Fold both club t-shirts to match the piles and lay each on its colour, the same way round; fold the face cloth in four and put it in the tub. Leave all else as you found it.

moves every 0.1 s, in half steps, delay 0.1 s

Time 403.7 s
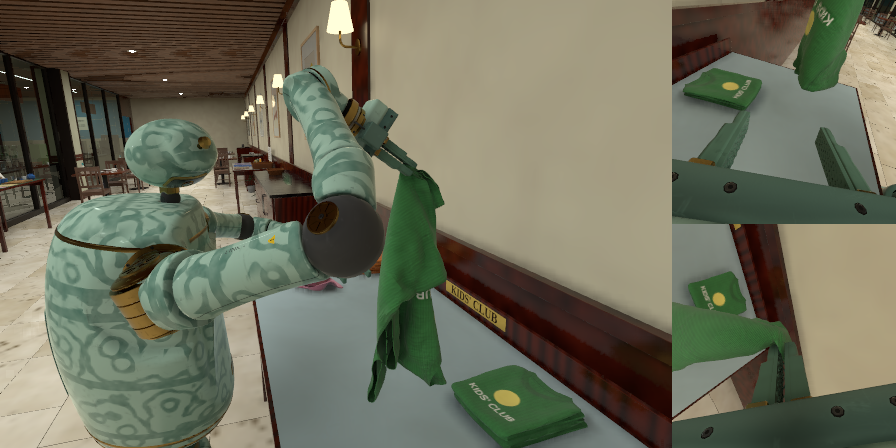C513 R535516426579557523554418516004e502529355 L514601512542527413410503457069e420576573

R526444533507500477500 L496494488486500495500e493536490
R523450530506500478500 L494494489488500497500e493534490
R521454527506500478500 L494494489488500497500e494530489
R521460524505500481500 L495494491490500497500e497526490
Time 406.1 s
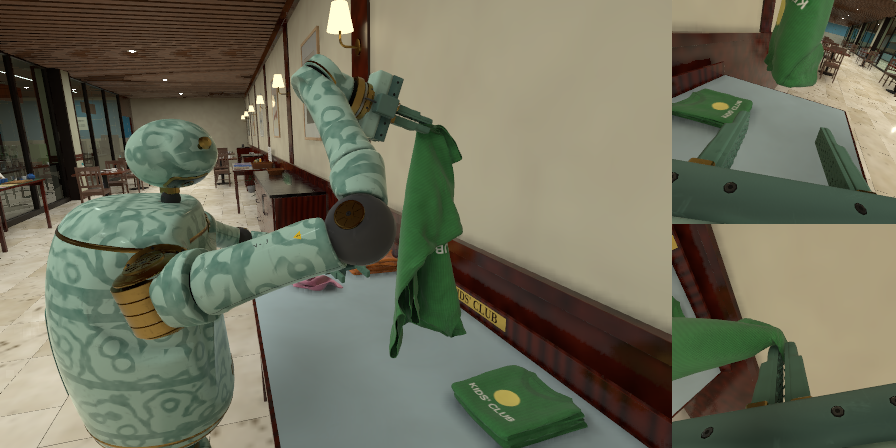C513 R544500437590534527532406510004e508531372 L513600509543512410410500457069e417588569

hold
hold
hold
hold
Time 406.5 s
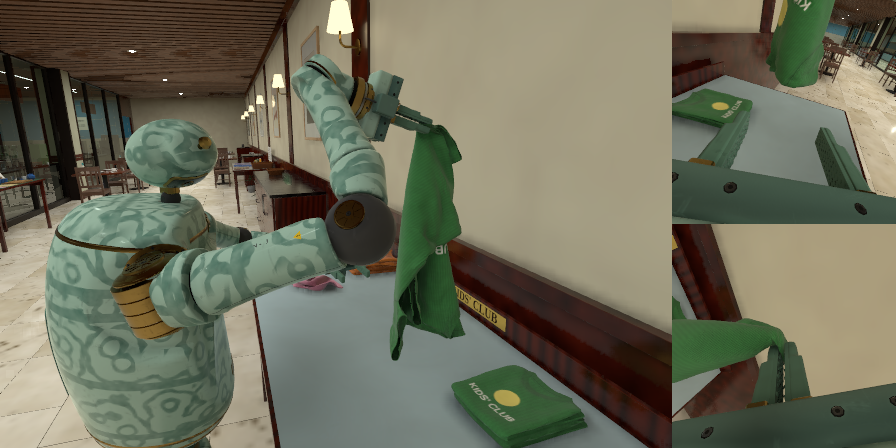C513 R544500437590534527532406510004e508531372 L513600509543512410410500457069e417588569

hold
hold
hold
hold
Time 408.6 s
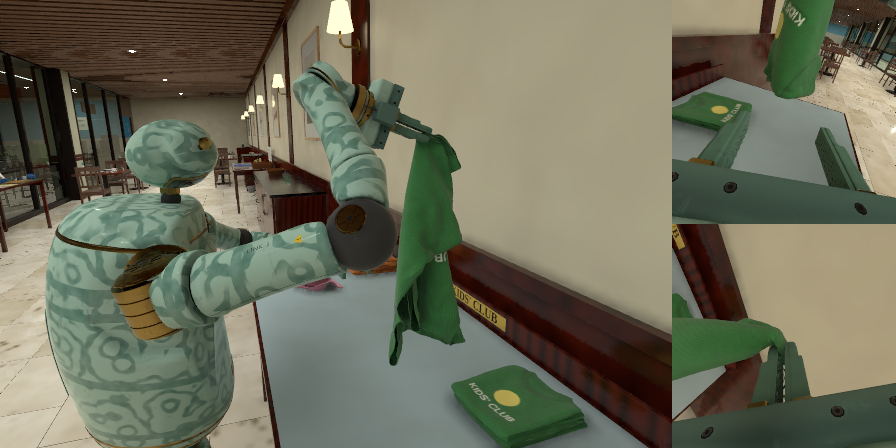C513 R544505437589537526535407510004e508533370 L513595507543512410410500457069e418589569

R497562500497500512500 L509448478e521502494
R498562501497500512500 L511450479e522504493
R500556500496500511500 L510452480e521502491
R499546498497500510500 L507460482
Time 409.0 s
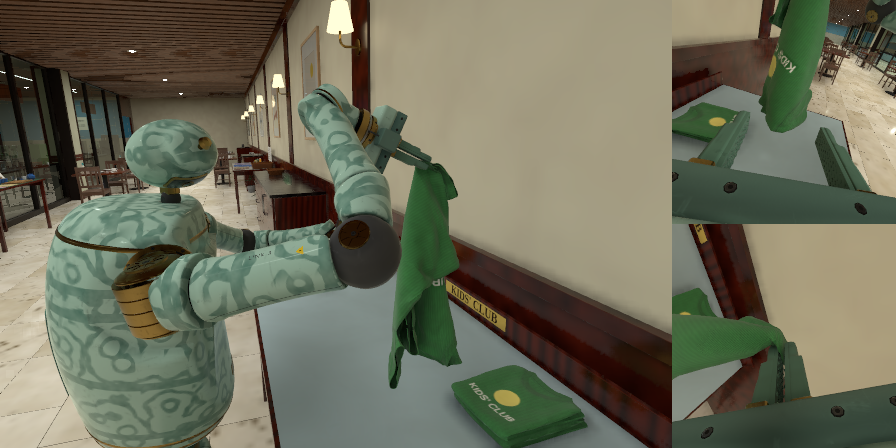C513 R544518437586545525543411513004e509538367 L516585502543512410410500457069e422590567

R497536500498500507500 L505468486
R497520500 L502482493
R498506501500500503500
hold
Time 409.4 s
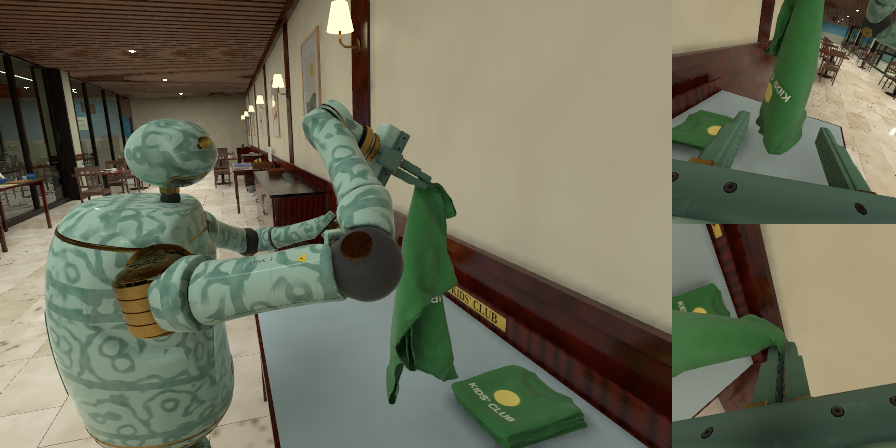C513 R544526437583549524547413514004e509540366 L517578500543513410410500457069e425589567

hold
hold
L499498498
hold
hold
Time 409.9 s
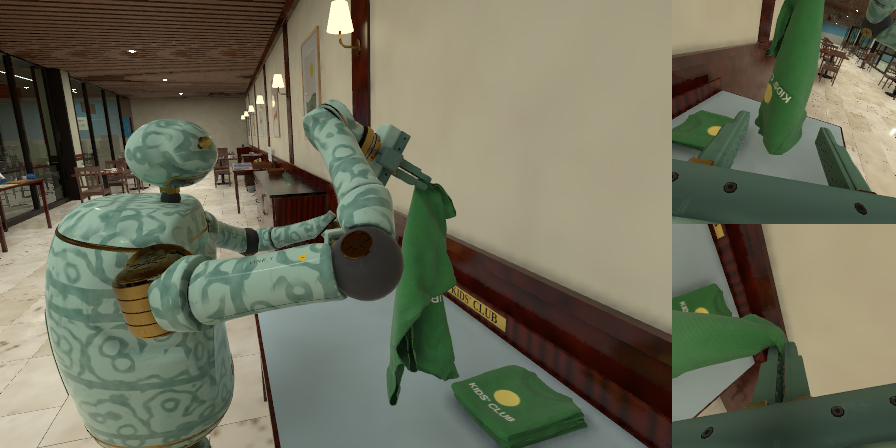C513 R544526437583550525548414514004e509540366 L517578500543512410410500457069e425589567

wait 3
R499498498500494500500 L500500497500502500500
R499498498500488500500 L502498496
R499498498500486500500 L504498495
R500500500502484499500 L504498495
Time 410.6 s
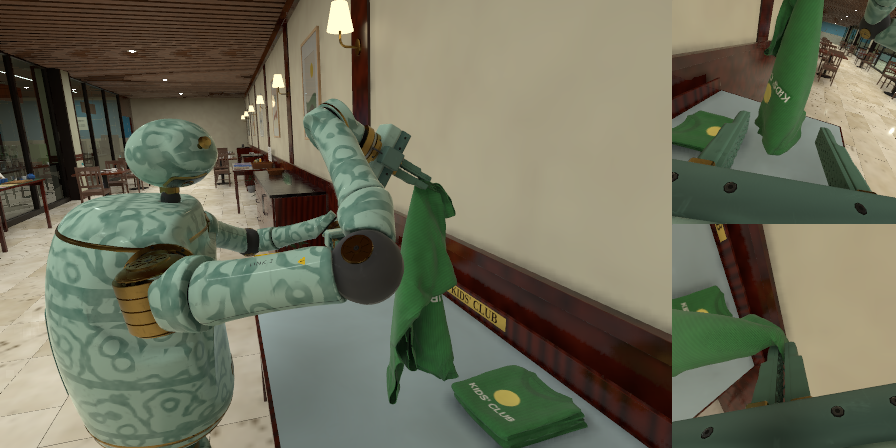C513 R544526437582550528548414516004e509542365 L517578499542512410409500458069e426589566

R498498501502480499500 L504498495499502498500
R499498498499478498500 L504498495
R499498498499478498500 L505496494
R499500498500476500500 L505496491
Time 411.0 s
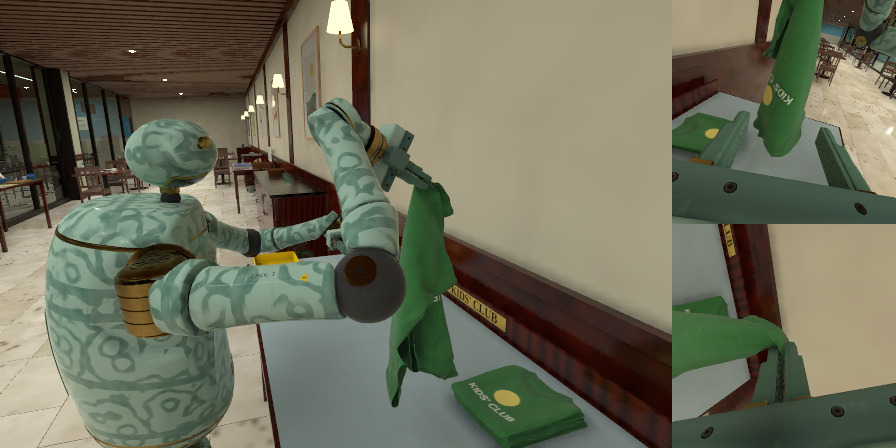C513 R544526437577550539545413522004e510547363 L518578498541512410409500459069e427589566

R497498500500474500500 L505496491500502500500
R499498498500472500500 L505498491
R500498500500470500500e502534499 L507498492500502500500
R500500500500470500500 L507498492
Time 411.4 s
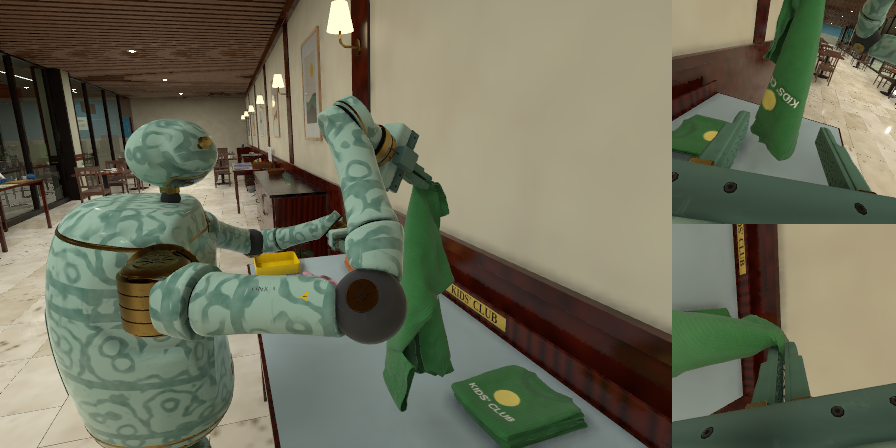C513 R544526437569550553539413531004e510553361 L520577496540512409408500460069e429589565

R498500501502470499500 L508496491499502498500
R497498500502470499500 L507496490
R497498500500470500500 L507496490500502500500
R500498500500468500500 L505498491
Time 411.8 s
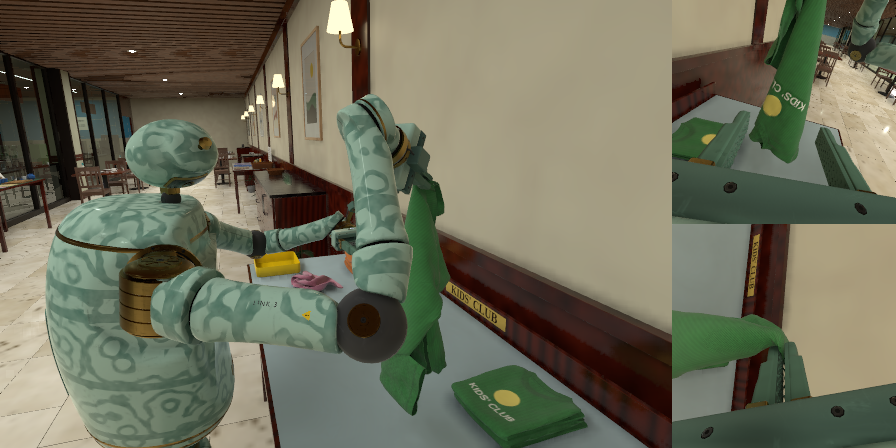C513 R544526437556549567532413538004e510559361 L521577495539511409408501461069e432590563

R500498500500470500500 L505498491498502501500
R499498498500470500500 L505498491
R497498500500470500500 L505496491499502498500
R497500500500472500500e503508513 L507496492
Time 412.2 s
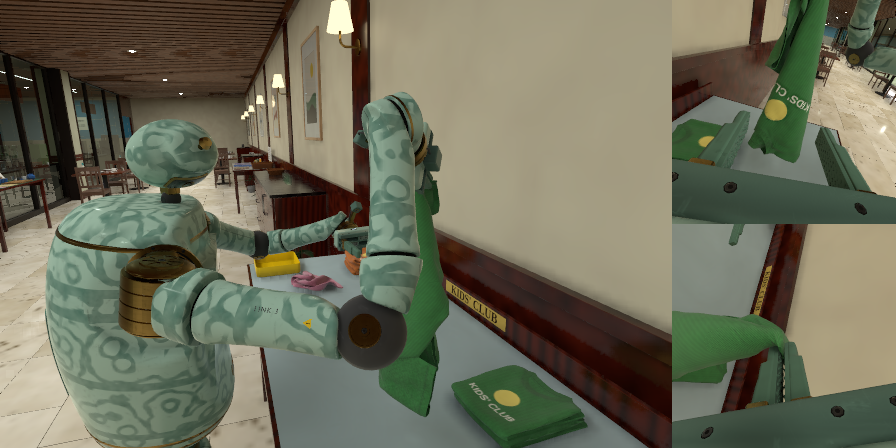C513 R544526437539550577522413544004e510561362 L523577493538511408407500462069e434590562

R500500500500474500500 L507496492500502500500
R500498500500476500500 L507496492500502500500
R497498500500476500500 L504496492
R497498500500478500500 L504498492
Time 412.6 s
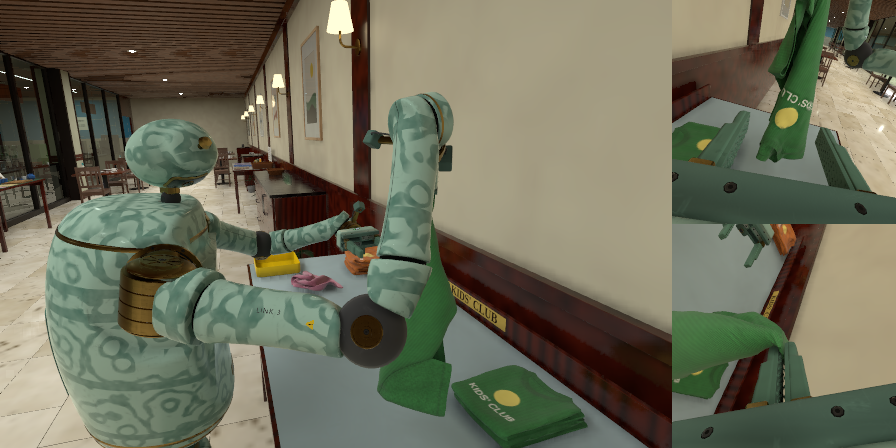C513 R544526437523550584513413548004e510562365 L525576491536510407407500463069e437590560

R499498498500480500500 L504498495
R500498500500482500500 L504498495500502500500
R500498500500486500500 L504498495
R497498500500488500500 L502498496
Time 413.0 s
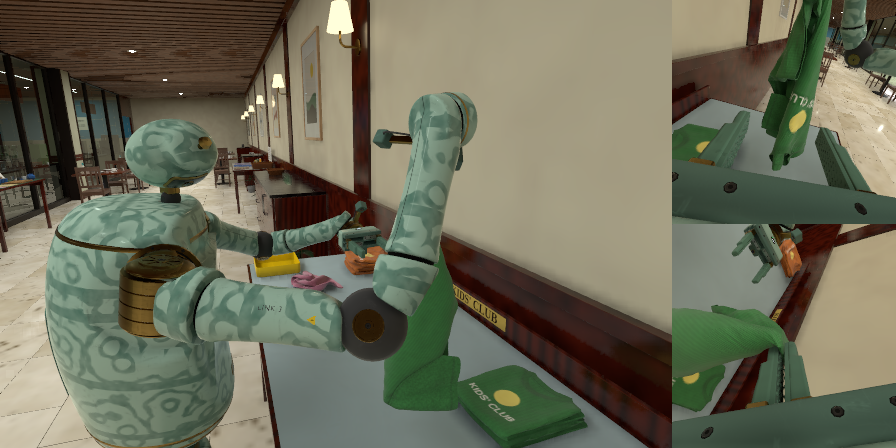C513 R544526437510550586506413549004e511561366 L526576490536510407407500464069e438590560

hold
L499498498
hold
hold
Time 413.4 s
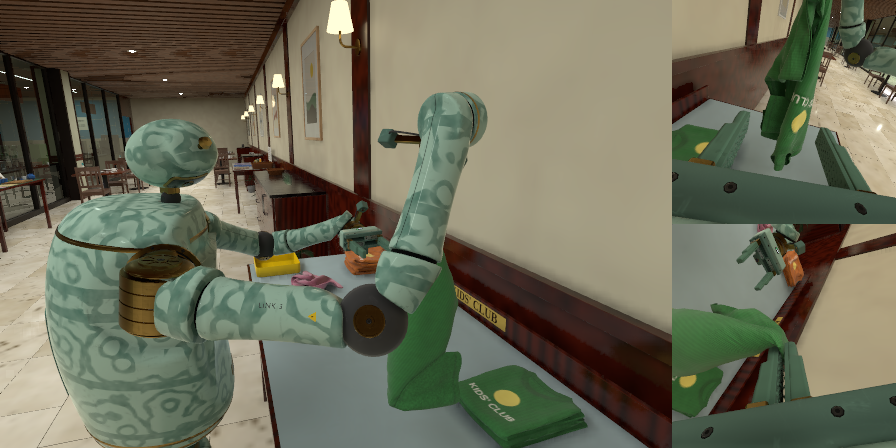C513 R544526437505550587503413550004e511560367 L526576489535510407407500464069e439590559

hold
hold
hold
hold
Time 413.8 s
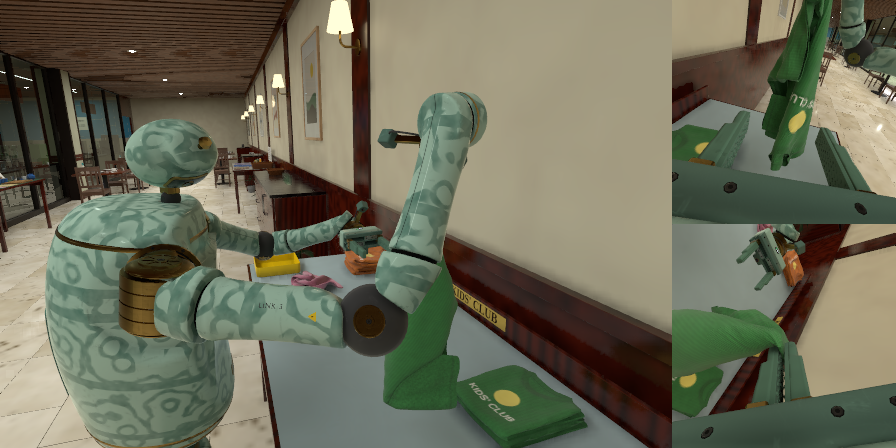C513 R544526437505550587503413550004e511560367 L526576489535510407407500464069e439590559

hold
hold
hold
hold
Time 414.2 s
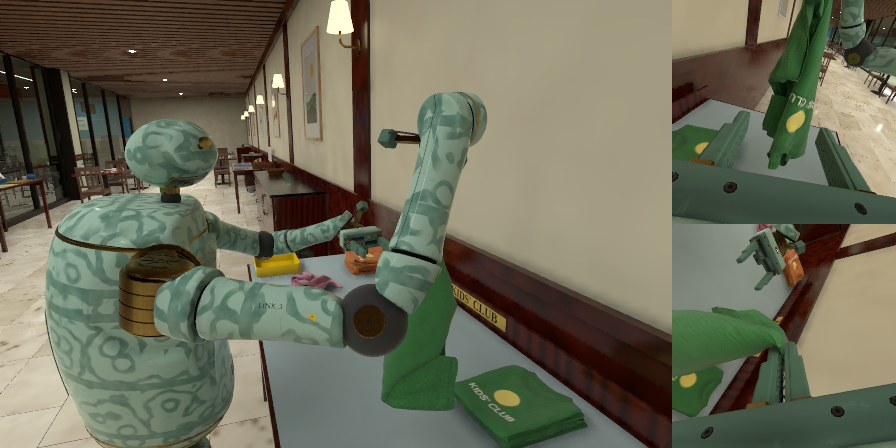C513 R544526437505550587503413550004e511560367 L526576489535510407407500464069e439590559

hold
hold
hold
hold
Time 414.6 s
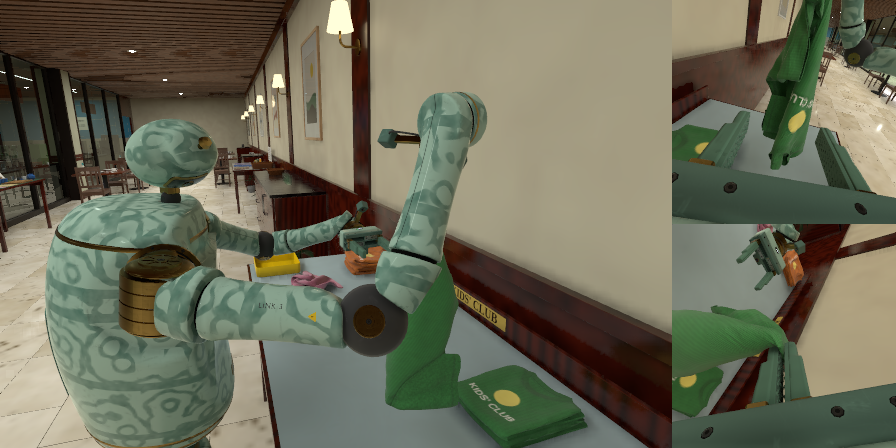C513 R544526437505550587503413550004e511560367 L526576489535510407407500464069e439590559

hold
hold
hold
hold
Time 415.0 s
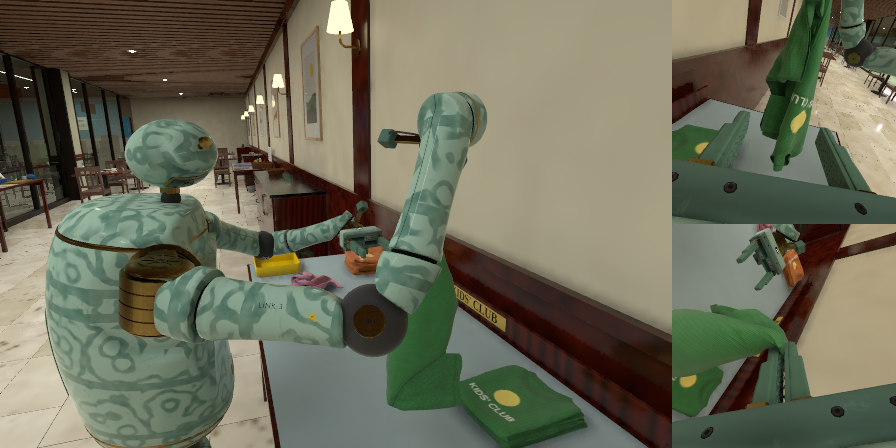C513 R544526437505550587503413550004e511560367 L526576489535510407407500464069e439590559

hold
hold
L497498492499494498500
L493496485499488498495
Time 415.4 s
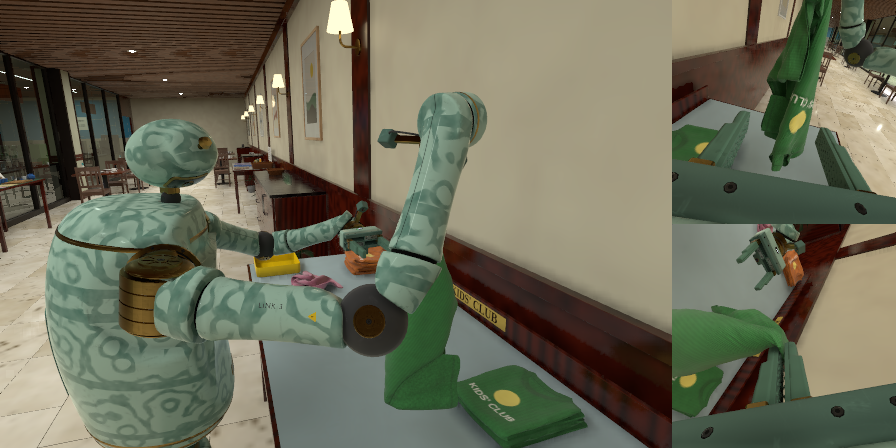C513 R544526437505550587503413550004e511560367 L526576489535510407407500464069e439590559

L490496480499482498500
L489494479496478498493
L488494474496474498500
L488494471498474497495e477480523
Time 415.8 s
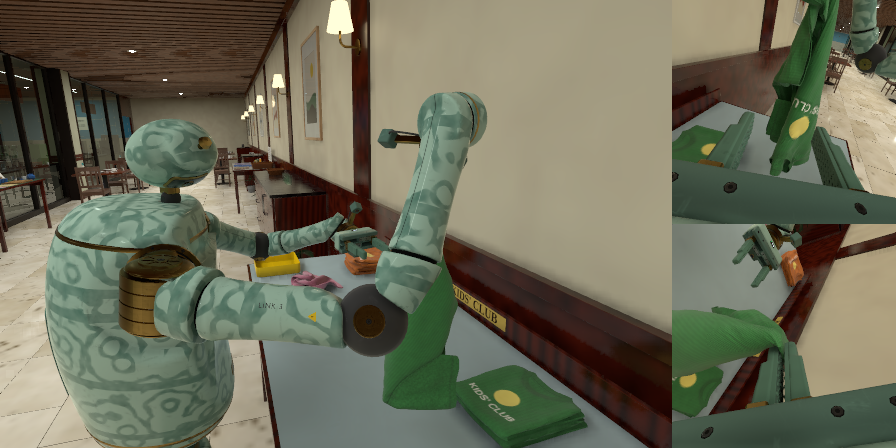C513 R544526437505550587503413550004e511560367 L525575485547508412412501453061e435591561

L488492471498476497500
L489494476498478497500e493466520
L487494477498480497496e497474512
L485494474498482497500e499504498
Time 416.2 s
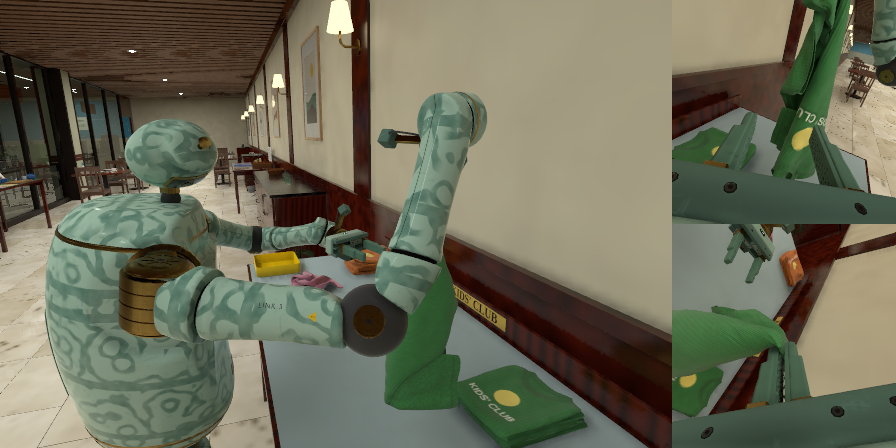C513 R544526437505550587503413550004e511560367 L523574480562506422421501438056e431585566

L485492471498482497500e501544479
L488492471498480497496
L491492472498476497500
L491492472498472497496
